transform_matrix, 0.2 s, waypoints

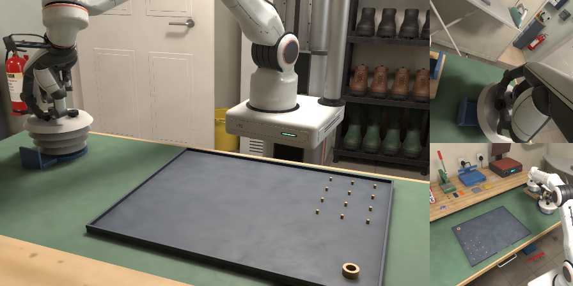R 669 -320 927, -2 1 -100, -35 -94 0, 2, tips 13 49 155, 36 82 157, 9 62 98, -14 58 89, -30 58 80. Base. Camera 1359 528 1263, -81 -46 -36, -50 87 0
matrix: 0.938 -0.347 -0.019 0.669 -0.347 -0.938 0.008 -0.320 -0.020 -0.001 -1.000 0.927; gripper: 0.002; thumb: 0.013 0.049 0.155; index: 0.036 0.082 0.157; middle: 0.009 0.062 0.098; ring: -0.014 0.058 0.089; little: -0.030 0.058 0.080
base: 0.000 0.000 0.000

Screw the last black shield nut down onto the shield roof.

matrix: 0.938 -0.346 -0.003 0.669 -0.346 -0.938 0.003 -0.319 -0.004 -0.002 -1.000 0.927; gripper: 0.000; thumb: 0.026 0.051 0.152; index: 0.026 0.080 0.154; middle: 0.009 0.062 0.097; ring: -0.014 0.058 0.088; little: -0.030 0.058 0.079
